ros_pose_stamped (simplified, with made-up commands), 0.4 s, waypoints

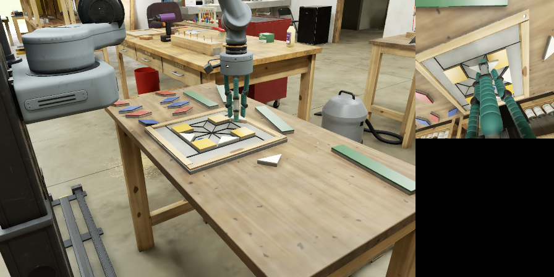R 544 29 69, 0 0 -100, 40 -92 0, 32. Base. Camera -17 -776 451, 44 79 -43, 86 -50 -4
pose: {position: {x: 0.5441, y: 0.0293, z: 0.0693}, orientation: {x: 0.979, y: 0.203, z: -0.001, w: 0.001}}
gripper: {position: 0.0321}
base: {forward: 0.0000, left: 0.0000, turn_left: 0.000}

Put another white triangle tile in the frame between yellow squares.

pose: {position: {x: 0.5499, y: 0.0584, z: 0.0588}, orientation: {x: 0.966, y: 0.259, z: 0.002, w: -0.003}}
gripper: {position: 0.0284}
